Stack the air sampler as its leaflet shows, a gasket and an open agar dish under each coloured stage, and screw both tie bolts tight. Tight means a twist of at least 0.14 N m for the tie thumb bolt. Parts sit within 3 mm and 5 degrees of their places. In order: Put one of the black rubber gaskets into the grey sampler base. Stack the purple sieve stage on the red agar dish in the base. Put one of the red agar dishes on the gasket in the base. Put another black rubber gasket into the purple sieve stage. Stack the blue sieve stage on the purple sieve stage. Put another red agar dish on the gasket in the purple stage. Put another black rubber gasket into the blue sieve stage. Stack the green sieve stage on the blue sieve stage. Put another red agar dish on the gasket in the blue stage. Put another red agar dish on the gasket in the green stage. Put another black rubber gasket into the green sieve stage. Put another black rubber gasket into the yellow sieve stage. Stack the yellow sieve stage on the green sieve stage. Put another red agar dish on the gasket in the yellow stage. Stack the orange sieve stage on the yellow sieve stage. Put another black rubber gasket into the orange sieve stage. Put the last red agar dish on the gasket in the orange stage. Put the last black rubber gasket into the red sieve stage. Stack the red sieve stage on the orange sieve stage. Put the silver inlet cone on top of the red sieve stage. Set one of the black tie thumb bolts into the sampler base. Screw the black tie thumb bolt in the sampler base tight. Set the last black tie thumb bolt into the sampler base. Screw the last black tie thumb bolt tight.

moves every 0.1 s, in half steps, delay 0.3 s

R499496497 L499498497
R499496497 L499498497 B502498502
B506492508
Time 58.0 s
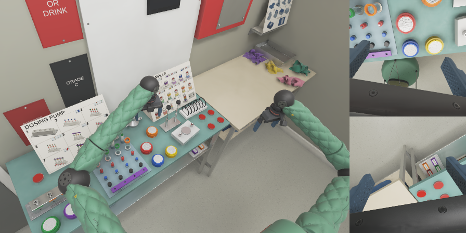C548 R646711427500600500406500466110e740709363 L490715433500600500594500534110e426711337

B511484516
B516477524
B521470531
B525465536
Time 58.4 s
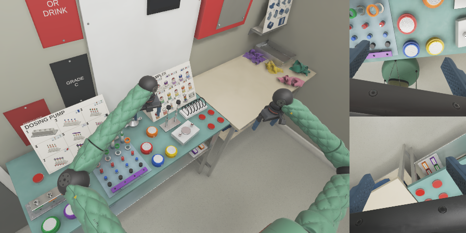C548 R645710429500600500406500465110e740709367 L489714433500600500594500535110e426711337

B528461540
B531458543
B532457544
B531458544
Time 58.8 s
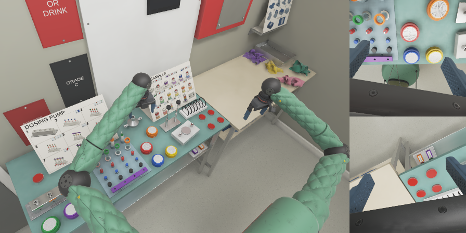C548 R637711448500600500410500457110e737709393 L481715438500600500590500543110e427711336

B530459543
B527463538
L499494493 B523467534
B519473528
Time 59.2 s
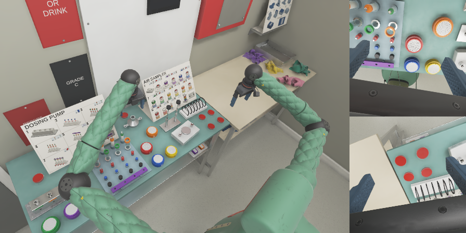C548 R618711476500600500417500444110e727709433 L467715442500600500583500556110e428711333

B514480520
B509488512
hold
hold
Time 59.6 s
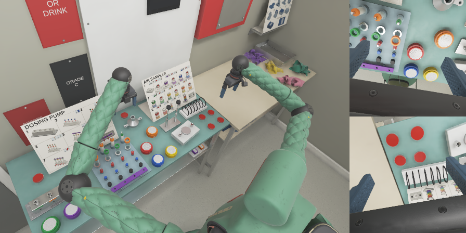C548 R607711491500600500423500437110e717709461 L458715444500600500577500563110e429711331

hold
hold
hold
hold
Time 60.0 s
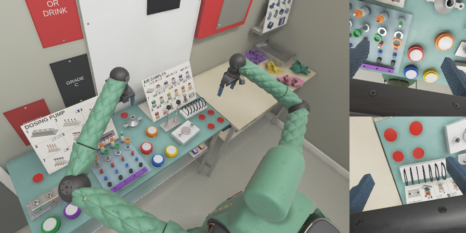C548 R603710493500600500424500435110e714709467 L456714443500600500576500565110e429711331

hold
hold
R499500502500506500500 L494502481e496492491
R497508510500514500500 L490508468500498500482e484474469
